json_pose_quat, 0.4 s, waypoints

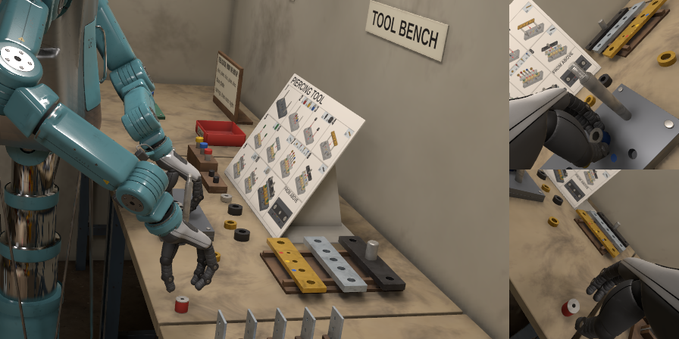R 366 -515 883, 0 0 -100, 89 46 0, 36, tips 15 21 124, 24 73 125, 7 72 125. L 354 -98 862, 0 0 -100, -99 -13 0, 16, tips 14 -30 124, 24 -60 125, 6 -62 125. Base. Camera 325 -1789 1520, 10 95 -31, 99 -7 12
{"right": {"position": [0.366, -0.515, 0.883], "rotation": [0.000, 0.520, 0.854, 0.000], "gripper": 0.036, "thumb": [0.015, 0.021, 0.124], "index": [0.024, 0.073, 0.125], "middle": [0.007, 0.072, 0.125]}, "left": {"position": [0.354, -0.098, 0.862], "rotation": [0.001, -0.753, 0.658, 0.000], "gripper": 0.016, "thumb": [0.014, -0.030, 0.124], "index": [0.024, -0.060, 0.125], "middle": [0.006, -0.062, 0.125]}, "base": [0.000, 0.000, 0.000]}

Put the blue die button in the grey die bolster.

{"right": {"position": [0.367, -0.507, 0.867], "gripper": 0.032, "thumb": [0.015, 0.024, 0.124], "index": [0.024, 0.070, 0.125], "middle": [0.007, 0.069, 0.125]}, "left": {"rotation": [0.001, -0.752, 0.659, 0.000], "gripper": 0.018, "thumb": [0.014, -0.029, 0.124], "index": [0.024, -0.062, 0.125], "middle": [0.006, -0.063, 0.125]}}
